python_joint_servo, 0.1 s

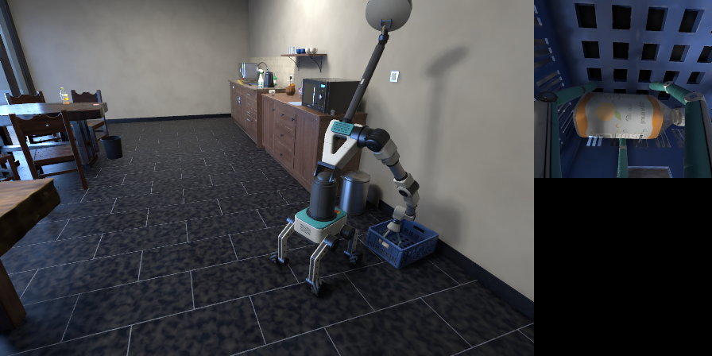R joints 64 28 -84 36 -98 52 -42, 488 -258 37, -28 6 -96, -64 -76 14, 114, tips 0 -64 200, 55 32 200, -55 32 200. Torso joints 25. Base. Camera -1274 -912 1314, 61 69 -40, 75 -66 1
arm.servo_j([1.111, 0.486, -1.464, 0.620, -1.704, 0.901, -0.732])
arm.gripper.move(0.114)
arm.move_thumb(0.000, -0.064, 0.200)
arm.move_index(0.055, 0.032, 0.200)
arm.move_middle(-0.055, 0.032, 0.200)
torso.move(0.025)
base.move(0.000, 0.000, 0.000)

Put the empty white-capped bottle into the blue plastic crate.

arm.servo_j([1.116, 0.523, -1.482, 0.699, -1.753, 0.839, -0.656])
arm.gripper.move(0.115)
